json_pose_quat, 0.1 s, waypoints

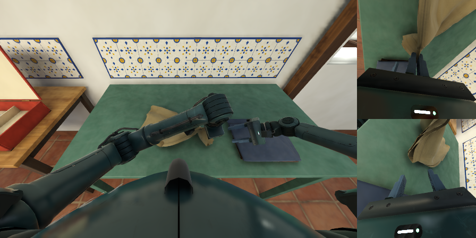R 447 -263 892, 21 80 -57, 58 37 73, 57. L 418 -120 985, 42 -11 -90, 89 23 39, 5. Base. Head 0 48. Camera 108 0 1381, 67 0 -74, 0 -100 0
{"right": {"position": [0.447, -0.263, 0.892], "rotation": [0.053, -0.321, -0.825, -0.463], "gripper": 0.057}, "left": {"position": [0.418, -0.120, 0.985], "rotation": [0.204, 0.615, 0.757, 0.090], "gripper": 0.005}, "base": [0.000, 0.000, 0.000], "head": [0.002, 0.838]}

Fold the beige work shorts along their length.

{"right": {"position": [0.445, -0.259, 0.894], "rotation": [0.079, -0.364, -0.804, -0.463], "gripper": 0.062}, "left": {"position": [0.423, -0.113, 0.997], "rotation": [0.205, 0.589, 0.776, 0.096], "gripper": 0.000}, "base": [-0.001, 0.000, 0.000], "head": [0.002, 0.835]}
